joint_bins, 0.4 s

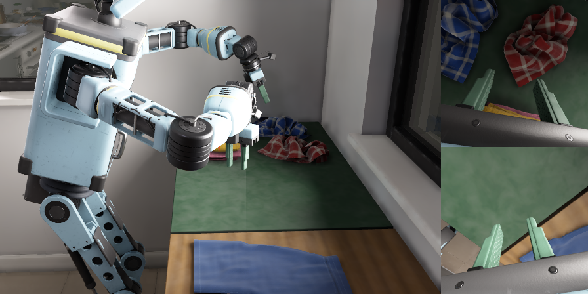R joints 89 42 -76 114 79 -97 11, 425 -178 962, -1 0 -100, 86 -51 -1, 35. L joints 109 55 -95 98 74 -70 47, 580 322 1012, 40 1 -92, 1 -100 -1, 56. Torso joints 475. Base. Camera 301 -1441 1533, 6 92 -38, 100 -6 0

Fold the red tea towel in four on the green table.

128 128 128 128 128 128 128 81 127 125 122 117 148 137 66 117 128 128 128 128
